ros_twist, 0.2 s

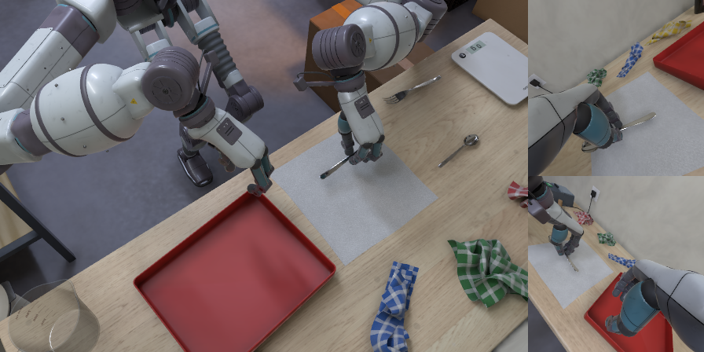R 669 -234 1006, 0 0 -100, 94 34 0, 44, tips 22 26 153, 30 90 155, 6 90 154. L 721 28 910, 0 0 -100, -100 -4 0, 1, tips 21 -48 153, 30 -69 155, 6 -69 155. Base. Camera 1069 -467 1790, -41 29 -87, 58 82 0

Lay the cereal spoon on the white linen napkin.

right_twist: {linear: {x: 0.000, y: 0.000, z: 0.000}, angular: {x: 0.00, y: 0.00, z: 0.00}}
right_gripper: {position: 0.044}
right_thumb: {thumb_x: 0.000, thumb_y: 0.000, thumb_z: 0.000}
right_index: {index_x: 0.000, index_y: 0.000, index_z: 0.000}
right_middle: {middle_x: 0.000, middle_y: 0.000, middle_z: 0.000}
left_twist: {linear: {x: -0.010, y: -0.088, z: -0.042}, angular: {x: 0.00, y: 0.00, z: -0.09}}
left_gripper: {position: 0.000}
left_thumb: {thumb_x: 0.000, thumb_y: 0.000, thumb_z: 0.000}
left_index: {index_x: 0.000, index_y: 0.000, index_z: 0.000}
left_middle: {middle_x: 0.000, middle_y: 0.000, middle_z: 0.000}
cmd_vel: {linear: {x: 0.000, y: 0.000}, angular: {z: 0.00}}
